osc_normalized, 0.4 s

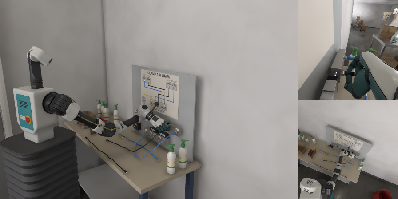R 569 -558 181, 36 -48 -80, -53 -81 25, 0, tips 13 36 106, 18 57 108, 6 45 63, -10 43 55, -22 42 51. Base. Camera -785 -1295 809, 81 53 -26, 55 -84 0

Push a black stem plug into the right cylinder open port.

[-0.003, 0.005, 0.004, 0.000, 0.000, 0.000, 0.80, -0.018, -0.106, 0.030, -0.018, 0.111, 0.028, 0.000, -0.003, 0.019, 0.002, -0.003, 0.011, -0.004, -0.001, 0.007, 0.000, 0.000, 0.000]
